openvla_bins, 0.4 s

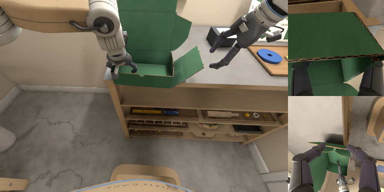R 241 -136 416, -24 31 92, -21 91 -36, 49, tips 0 -33 146, 0 33 146. L -95 -122 561, -2 18 98, -100 -9 0, 69, tips 0 43 146, 0 -43 146. Base. Head 3 52. Camera 390, 0 -61 -79

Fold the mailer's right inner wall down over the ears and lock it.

115 107 144 148 121 145 99 128 128 128 128 128 128 128 132 133 128 128 128 142 128 128 128 128 128 128 128 128 128 128 128
